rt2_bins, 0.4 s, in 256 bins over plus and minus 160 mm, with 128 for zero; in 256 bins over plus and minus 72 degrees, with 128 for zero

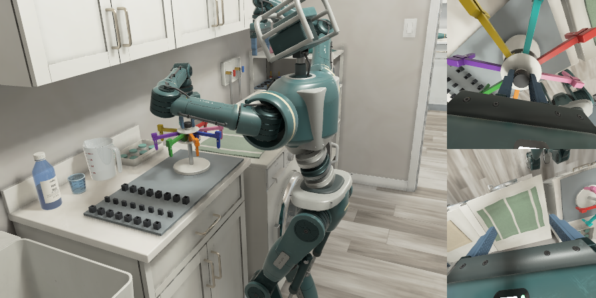R 346 -331 419, 0 0 -100, 0 100 0, 110. L 454 97 198, 0 0 -100, -66 -75 0, 30. Base. Camera -471 1254 680, 51 -77 -37, -85 -53 -6

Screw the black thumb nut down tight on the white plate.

0 128 128 128 128 128 128 0 128 128 128 128 128 128 159 128 128 128
